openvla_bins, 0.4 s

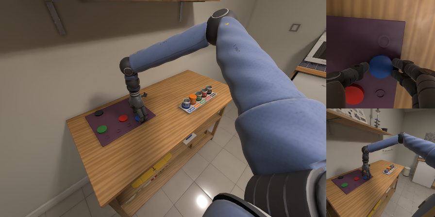R -165 53 861, 2 77 64, 66 47 -58, 52, tips 0 -38 177, 15 36 178, -15 36 178. Base. Head -24 40. Camera 626, 0 -76 -64

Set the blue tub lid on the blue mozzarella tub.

128 125 127 128 128 128 61 128 131 128 128 126 128 128 125 128 128 128 128 128 128
